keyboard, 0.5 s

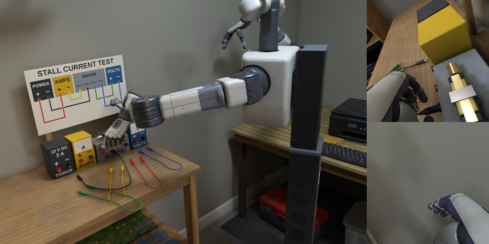R 260 243 1768, 0 100 0, -90 0 44, 96, tips 15 -12 123, 21 106 124, 4 106 125, -13 107 122, -28 104 102. L -324 566 1221, -9 99 6, 59 0 81, 12, tips 15 -28 106, 17 -66 108, 6 -43 69, -10 -40 60, -21 -39 54. Base. Camera 614, -2 35 94, 100 6 0

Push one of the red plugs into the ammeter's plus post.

L> d69 r17 s10 e17 x1 thumb 1 0 0 index 0 1 0 middle 0 0 3 ring 1 1 2 little 0 0 3
